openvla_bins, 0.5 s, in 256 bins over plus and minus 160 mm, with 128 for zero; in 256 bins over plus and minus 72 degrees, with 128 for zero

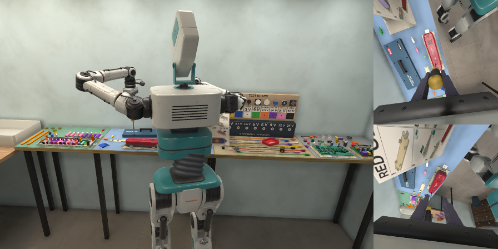R -116 -83 1536, -68 73 10, 24 35 -91, 44. L -351 -76 1506, -2 94 35, -19 34 -92, 35. Base. Camera 712, 2 -93 -35

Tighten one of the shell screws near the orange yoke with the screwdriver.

128 128 128 128 128 128 87 184 129 128 131 34 93 3 128 128 128
